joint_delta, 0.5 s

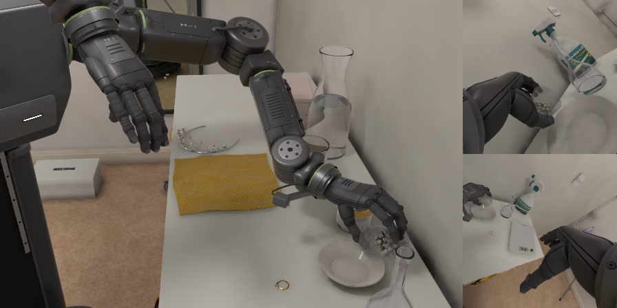R joints 142 6 -108 111 -81 69 -79, 404 76 296, 0 0 -100, 100 0 0, 81, tips 13 -10 103, 18 89 104, 3 90 105, -11 90 102, -24 88 86. L joints 66 68 -95 97 152 36 -63, 622 367 68, 65 3 -76, -76 -4 -65, 49, tips 12 -9 105, 18 -70 105, 3 -70 105, -11 -68 102, -23 -67 92. Torso joints 671. Camera 877 -230 568, -61 62 -49, 71 70 0

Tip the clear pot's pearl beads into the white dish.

L497473473522432616360485t500484498i500508499m500505499r500502500l500500500
